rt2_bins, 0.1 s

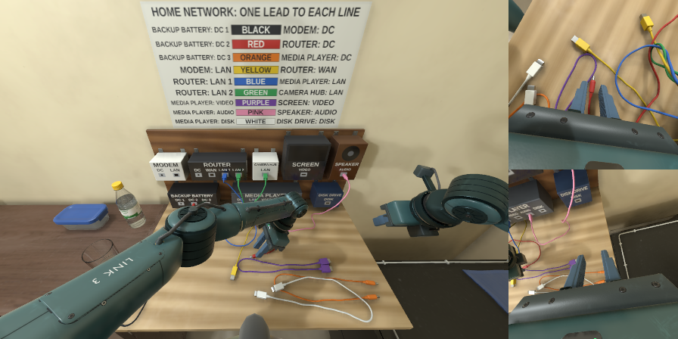R 424 -343 217, 50 0 -87, 0 -100 0, 30. L 456 -14 36, -14 49 -86, 97 22 -3, 22. Base. Head 0 34. Camera 118 0 590, 83 0 -56, 0 -100 0

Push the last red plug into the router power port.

0 128 128 128 128 128 128 186 129 128 125 128 128 130 204 128 128 128 128 128
